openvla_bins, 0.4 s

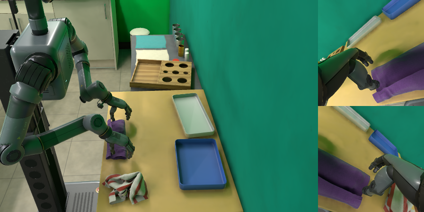R -177 218 1429, -1 81 59, 100 1 0, 60, tips 17 8 124, 27 84 125, 6 84 125, -16 84 121. L -209 64 1630, -1 80 61, -97 15 -22, 59, tips 17 -9 124, 27 -84 124, 6 -86 125, -16 -84 121. Base. Camera 1077, 1 -80 -60

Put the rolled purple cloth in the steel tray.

128 146 141 128 128 128 140 128 126 127 128 130 128 128 127 128 128 128 128 126 146 141 128 128 128 144 128 127 128 128 128 128 128 129 128 128 128 128 128 128 128
